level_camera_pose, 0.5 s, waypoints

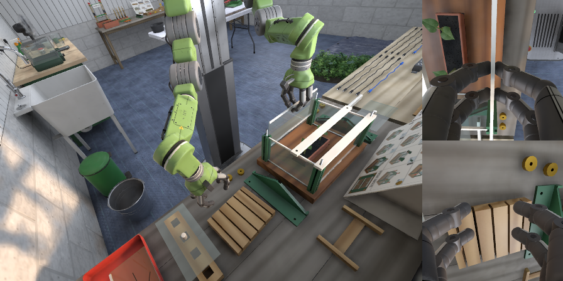R -80 552 347, 23 96 17, 74 -29 61, 49, tips 18 -33 147, 18 32 147, -18 32 146, -18 -32 147. L 240 452 615, 1 100 -1, -61 1 79, 0, tips 18 7 146, 18 -7 146, -18 -7 146, -18 7 145. Base. Camera 661, -11 68 73, 99 17 0
R480638337523596517574471561049t500500500i500500500m500500500r500500500 L560613404501600499439501579000t500500500i500500500m500500500r500500500 B500500500

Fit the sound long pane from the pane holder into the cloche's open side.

R480638337523595519574470560049t500501500 L560626404500600500439500579000t500475484i500537473m500535475r500467478
